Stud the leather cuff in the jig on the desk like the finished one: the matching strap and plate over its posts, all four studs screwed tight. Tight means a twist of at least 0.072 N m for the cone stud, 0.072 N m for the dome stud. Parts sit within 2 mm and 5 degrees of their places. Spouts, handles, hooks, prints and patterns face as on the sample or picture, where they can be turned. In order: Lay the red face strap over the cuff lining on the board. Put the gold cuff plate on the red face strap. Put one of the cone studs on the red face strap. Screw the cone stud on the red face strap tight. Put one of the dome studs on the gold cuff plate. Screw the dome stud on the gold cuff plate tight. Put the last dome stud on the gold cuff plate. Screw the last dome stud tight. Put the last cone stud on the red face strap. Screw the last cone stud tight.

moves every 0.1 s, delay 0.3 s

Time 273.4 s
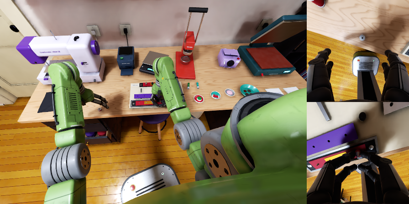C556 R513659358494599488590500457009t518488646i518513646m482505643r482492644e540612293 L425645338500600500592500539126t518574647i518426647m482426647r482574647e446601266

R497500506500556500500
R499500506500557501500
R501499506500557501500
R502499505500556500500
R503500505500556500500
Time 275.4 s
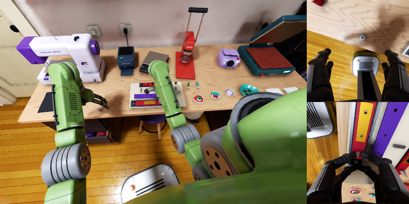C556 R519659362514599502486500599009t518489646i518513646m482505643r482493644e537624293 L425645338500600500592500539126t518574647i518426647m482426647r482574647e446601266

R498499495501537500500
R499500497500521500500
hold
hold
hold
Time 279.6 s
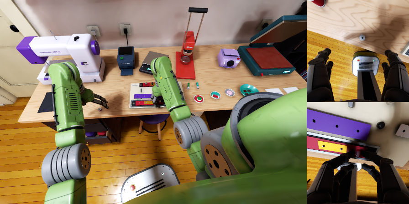C556 R516659357504599486596500530019t519482647i518517647m482517646r482482646e539607293 L425645338500600500592500539126t518574647i518426647m482426647r482574647e446601266

R499500499500511500500t500501499i500498499m500498499r500502499
R497499499500525500500t500505498i500493497m500494497r500506497
R495500499500539500500
R494499500500550501500t500506498m500495498r500505498
R493499502500556501500i500493498e503511499
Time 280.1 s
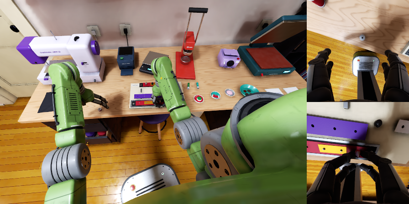C556 R516659357503599487599500516011t519487647i518514646m482512646r482487646e539608293 L425645338500600500592500539126t518574647i518426647m482426647r482574647e446601266

R494499503500559500500m500499500r500501500e503508497
R495499504500560500500e502511496 Le500500501
R497500505500559500500
R498500506500559500500
R500500507500559500500
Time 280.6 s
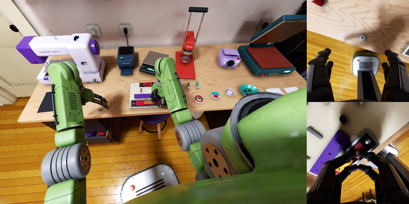C556 R512658359490599491567500426010t519487647i518513646m482507644r482492644e540613292 L425645338500600500592500539126t518574647i518426647m482426647r482574647e446600266

R501499507500559500500
R503499506500559500500
R505500505500560501500
R506500504500559501500
R507500503500559500500
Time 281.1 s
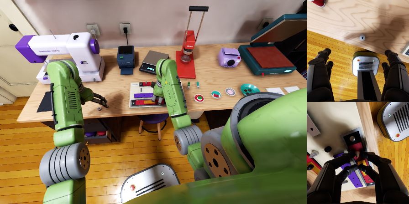C556 R511657363488599505464501407010t518487647i518513646m482507644r482492644e540622291 L425644338500600500592500539126t518574647i518426647m482426647r482574647e446600266

R507500502499559500500
R508500500499559500500e497498503
R508501499498559500500
R507502497498558501500
R506502496499551501500
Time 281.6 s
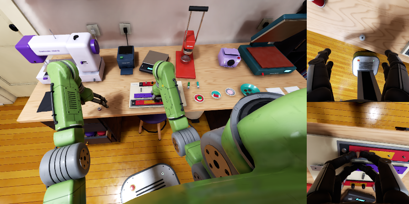C556 R515658366499599514400500491009t518488646i518513646m482507644r482492644e539629291 L425644338500600500592500539126t518574647i518426647m482426647r482574647e446600266

R505502496499541501500
R503501498499523501500
R501501499500508500500
hold
hold
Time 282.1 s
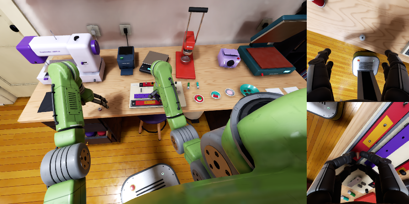C556 R518659364508599508432500573009t518488646i518513646m482507644r482492644e538629294 L425645338500600500592500539126t518574647i518426647m482426647r482574647e446600266

R502501499500506500500
R503501499500513500500
R502501498500515500500
R502501498500514500500
R501501498500509500500
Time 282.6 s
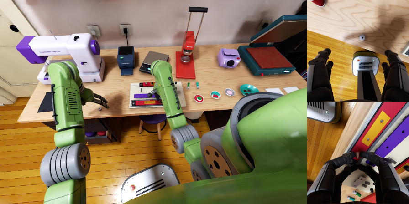C556 R519659364508599507440500580010t518488646i518513646m482507644r482492644e538628294 L425645338500600500592500539126t518574647i518426647m482426647r482574647e446600266

hold
hold
Rt500507497i499491497m500496499r500504499
Rt500514494i499481492m500487494r500513494
Rt500521490i499472485m500478488r500522488
